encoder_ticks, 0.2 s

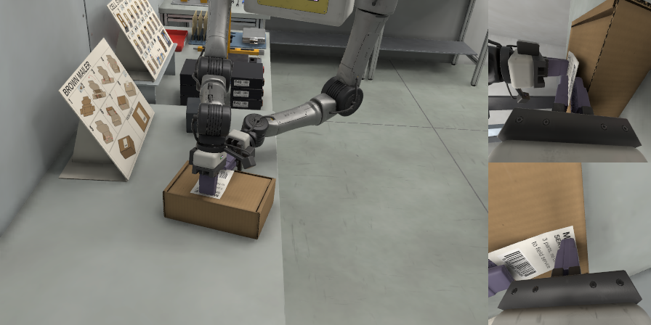R joints 31 -9 -23 68 1 -88 -70, 589 -24 94, 21 2 -98, 97 8 21, 0. L joints -1 -6 -35 86 -78 -29 -13, 489 -31 96, 98 -13 -17, -17 -1 -98, 9. Torso joints 460. Base. Camera 1438 373 762, -80 -29 -53, -37 93 5
2405,1946,1783,2816,2056,1044,1255,0,2032,1985,1650,3030,1163,1720,1902,9,460,0,0,2048

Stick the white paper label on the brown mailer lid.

2404,1946,1783,2811,2055,1050,1255,0,2031,1985,1650,3035,1172,1719,1890,13,459,0,0,2048
